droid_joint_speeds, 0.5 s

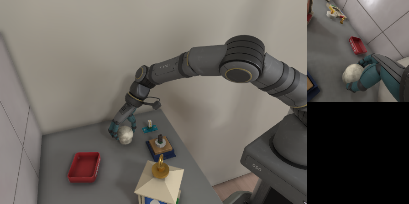R joints 32 54 -39 80 -100 -56 84, 421 -405 44, -1 2 -100, 99 -10 -1, 50, tips 12 7 104, 18 70 105, 4 70 105. Torso joints 518. Base. Camera 672 115 580, -48 -66 -58, -81 59 -1

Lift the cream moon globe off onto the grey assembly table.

[0.01, 0.02, 0.01, -0.01, 0.01, 0.00, -0.02, 0.57, -0.002, -0.016, 0.002, 0.001, 0.009, 0.002, -0.001, 0.005, 0.002, 0.000, 0.000, 0.000, 0.000]
